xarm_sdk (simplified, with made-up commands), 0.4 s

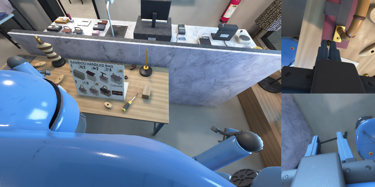R 314 -412 993, 23 -20 -95, -97 6 -24, 39. L 281 799 1024, -3 7 -100, 93 36 0, 7. Base. Head 18 60. Camera 94 21 1648, 47 15 -87, 31 -95 0
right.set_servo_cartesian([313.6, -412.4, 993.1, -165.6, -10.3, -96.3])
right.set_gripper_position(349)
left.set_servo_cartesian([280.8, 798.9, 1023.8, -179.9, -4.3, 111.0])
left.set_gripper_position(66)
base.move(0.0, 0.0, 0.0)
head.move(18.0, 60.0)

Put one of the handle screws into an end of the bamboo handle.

right.set_servo_cartesian([313.3, -412.7, 993.0, -165.6, -10.3, -96.3])
left.set_servo_cartesian([284.5, 801.0, 1021.7, -180.0, -4.4, 111.0])
left.set_gripper_position(0)
head.move(17.9, 60.0)
